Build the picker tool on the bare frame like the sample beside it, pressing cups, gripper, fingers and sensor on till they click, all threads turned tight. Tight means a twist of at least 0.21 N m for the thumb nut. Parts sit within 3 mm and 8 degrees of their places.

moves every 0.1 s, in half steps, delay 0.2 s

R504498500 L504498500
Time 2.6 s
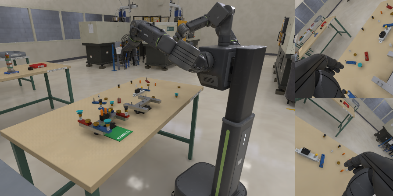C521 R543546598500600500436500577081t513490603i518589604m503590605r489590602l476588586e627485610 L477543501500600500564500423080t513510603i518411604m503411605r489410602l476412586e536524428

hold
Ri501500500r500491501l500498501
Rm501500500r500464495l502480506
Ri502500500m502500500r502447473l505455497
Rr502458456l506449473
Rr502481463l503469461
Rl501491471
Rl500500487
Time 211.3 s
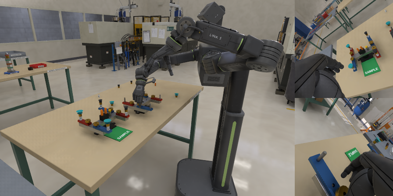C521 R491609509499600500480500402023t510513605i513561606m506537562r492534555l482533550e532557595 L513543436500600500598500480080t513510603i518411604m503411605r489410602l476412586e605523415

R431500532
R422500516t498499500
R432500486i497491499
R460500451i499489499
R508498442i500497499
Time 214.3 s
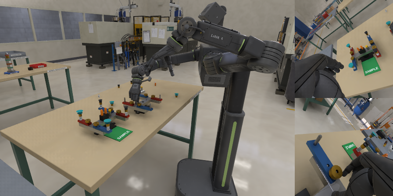C521 R482609516501600500480500402019t513518605i512563606m506537562r492534555l482533550e532558596 L513543435500600500598500480080t513510603i518411604m503411605r489410602l476412586e604523414

R573496472i500501500e499492524
R580498489i500501500e499490538
R571498522t509504500
R550498550t512511500
R502498560t505506500
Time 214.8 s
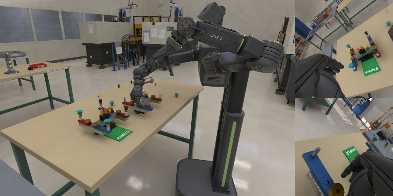C521 R488609508499600500479500402028t503508604i513561605m506537562r492534555l482533550e532556593 L513543435500600500598500480080t513510603i518411604m503411605r489410602l476412586e605523415

R459498547t500501500
R431500532
R423500522
R439502520i498491499
R468500515i499489499
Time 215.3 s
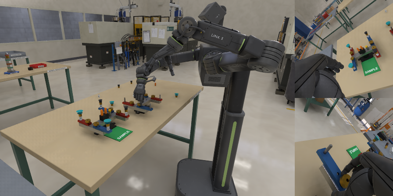C521 R489608515500600500480500402022t513518604i515569606m506537562r492534555l482533550e532557600 L514543435500600500598500480080t513510603i518411604m503411605r489410602l476412586e605523414

Ri500497500
Ri500500501
Ri500501500
hold
hold
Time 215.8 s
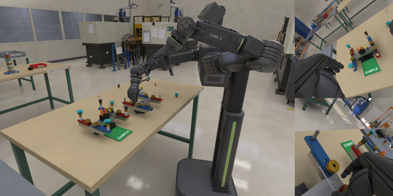C521 R481609519500600500480500402018t513518604i513560606m506537562r492534555l482533550e532558597 L513543435500600500598500480080t513510603i518411604m503411605r489410602l476412586e605523415

R523498479
R545498461e498492490
R545498461e498490490
R529498477
hold
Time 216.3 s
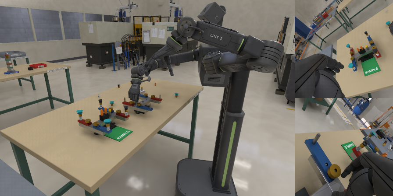C521 R483609515500600500479500402018t513518604i513561605m506537562r492534555l482533550e532557597 L513543435500600500598500480080t513510603i518411604m503411605r489410602l476412586e605523414

hold
hold
hold
R502498500500490500500
R502500500500480500500
